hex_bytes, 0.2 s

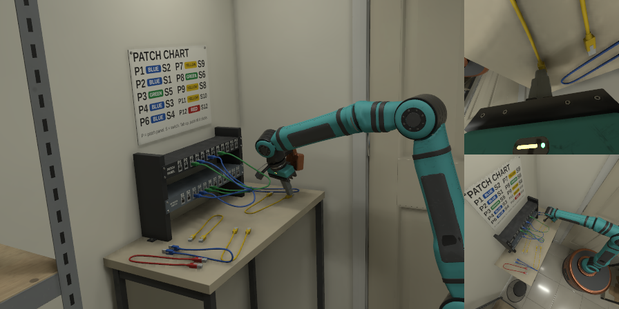R 187 567 1727, 33 92 23, -58 0 81, 0. Camera 599, -1 23 97, 100 6 0

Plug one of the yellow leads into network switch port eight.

7F67F48208017ED81DFFF
